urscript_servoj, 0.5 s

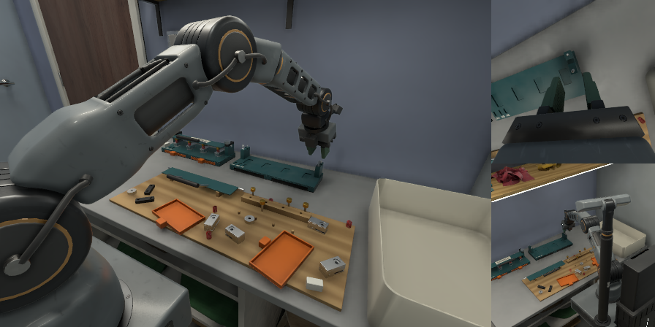R joints 17 52 60 2 40 -4, 713 -192 125, 45 -11 -89, -24 -97 0, 34. Torso joints 439. Base. Camera 11 -287 377, 81 42 -41, 46 -89 1
servoj([0.2926, 0.9098, 1.0509, 0.0380, 0.7013, -0.0703])
rq_move(163)
set_torso([0.439])
set_base([0.000, 0.000, 0.0000])

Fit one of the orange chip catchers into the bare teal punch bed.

servoj([0.2747, 0.6085, 1.5743, -0.2282, 0.6867, 0.6493])
